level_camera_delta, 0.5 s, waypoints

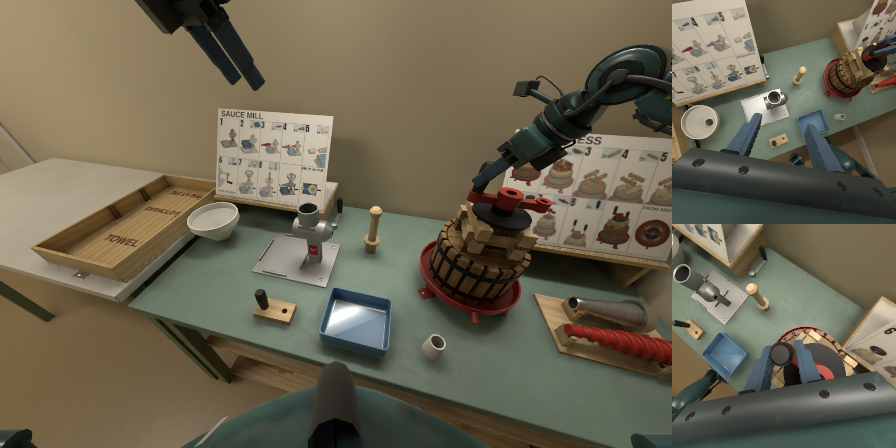R 305 218 415, -28 88 39, 81 1 58, 30. L -137 41 388, 35 87 35, 70 0 -71, 60. Base. Head 0 40. Camera 563, 0 64 77, 100 0 0

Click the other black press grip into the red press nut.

R503489496500500500511 L500500500 B500500500 E499500
